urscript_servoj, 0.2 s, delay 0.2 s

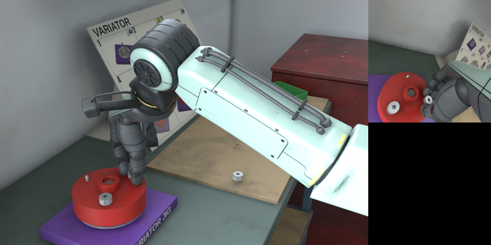R joints -1 9 105 -23 -84 36, 612 -51 891, -1 0 -100, 78 -62 -1, 18, tips 20 39 148, 31 74 149, 8 77 150, -13 50 71. Torso joints 703. Camera 238 451 1278, 44 -79 -43, -88 -48 0
servoj([-0.0246, 0.1503, 1.8289, -0.3981, -1.4745, 0.6305])
rq_move(216)
set_thumb([0.020, 0.039, 0.148])
set_index([0.031, 0.074, 0.149])
set_middle([0.008, 0.077, 0.150])
set_ring([-0.013, 0.050, 0.071])
set_torso([0.703])

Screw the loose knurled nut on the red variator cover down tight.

servoj([0.1368, 0.1140, 1.8724, 0.0050, -1.3398, 0.0018])
rq_move(228)
set_thumb([0.020, 0.041, 0.149])
set_index([0.031, 0.073, 0.150])
set_middle([0.008, 0.071, 0.150])
set_ring([-0.013, 0.049, 0.080])
